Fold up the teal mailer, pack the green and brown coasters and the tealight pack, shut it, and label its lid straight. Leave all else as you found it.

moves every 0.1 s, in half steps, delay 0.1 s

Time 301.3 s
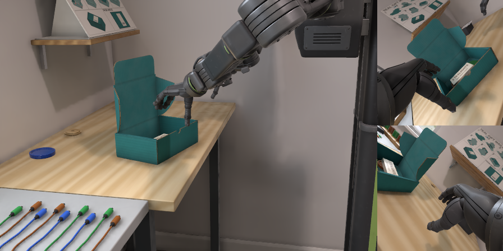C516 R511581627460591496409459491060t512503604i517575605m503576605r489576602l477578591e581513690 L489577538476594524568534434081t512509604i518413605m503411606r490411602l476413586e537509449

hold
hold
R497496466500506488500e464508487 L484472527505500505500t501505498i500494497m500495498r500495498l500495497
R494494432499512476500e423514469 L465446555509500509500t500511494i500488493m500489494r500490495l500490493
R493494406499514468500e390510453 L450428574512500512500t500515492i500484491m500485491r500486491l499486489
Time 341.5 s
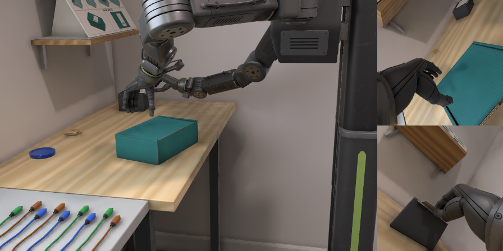C516 R460591700415550517451413510000t513533604i517542605m503543604r489541603l477541592e562562649 L465579556500600500573500432060t513497604i518424605m503424605r489424602l477423591e490507470

R486458502t501512496r501495498
R486458502t501511496m500498499
R488460502r501498499
R490460501t502509496r500501500
R494454501
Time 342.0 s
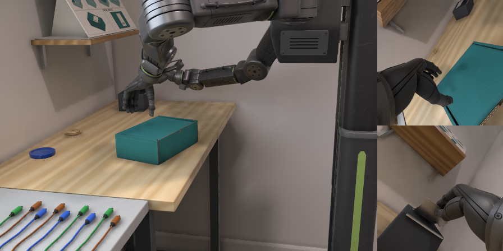C516 R456582701415550517451413510000t513534603i517542605m503544604r490536601l477541592e563561652 L465579556500600500573500432060t513497604i518424605m503424605r489424602l477423591e490507470

R496450499
R498444498
R500442498
R502458498
Rt501509497m501496498
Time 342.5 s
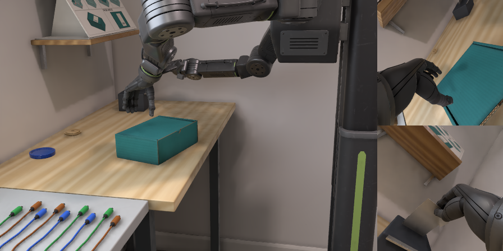C516 R455571701415550517451413510000t513534603i517542605m503544604r490538601l477541592e567559656 L465579556500600500573500432060t513497604i518424605m503424605r489424602l477423591e490507470

R502492498
hold
hold
hold
hold
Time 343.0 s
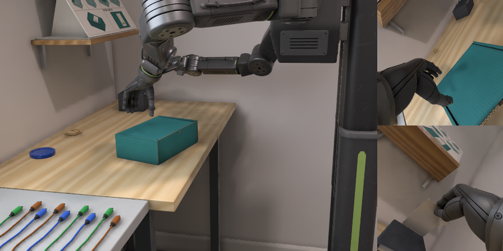C516 R455568701415550517451413510000t513534603i517542605m504543604r490538601l477541592e568558657 L465579556500600500573500432060t513497604i518424605m503424605r489424602l477423591e490507470

Re502486514
Re507478523
Re508474527
Re506474525
Re504472526
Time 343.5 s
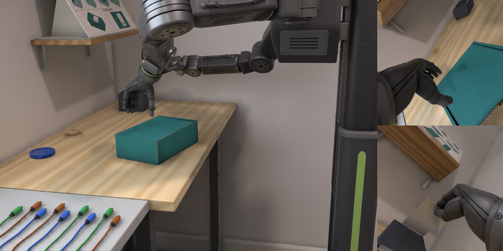C516 R455569701415550517451413510000t513534603i517542605m504543604r490538601l477541592e569555660 L465579556500600500573500432060t513497604i518424605m503424605r489424602l477423591e490507470

Re501470524
Re501470524
Rt501509497m500496497e499468524
Re497466525
Re495462525
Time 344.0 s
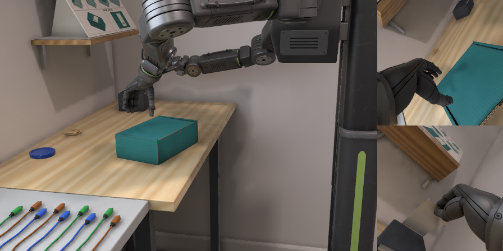C516 R455569701415550517451413510000t513534603i517542605m504543604r490538601l477541592e570549665 L465579556500600500573500432060t513497604i518424605m503424605r489424602l477423591e490507470

Re493460525
Re491458523
Re489456522
R509494495e497456523 L499498496t500503500i500497500m500497500r500497500l500497499
R539486476e538462527 L486498490500504500500t500509500i500492500m500491500r500492500l499493497
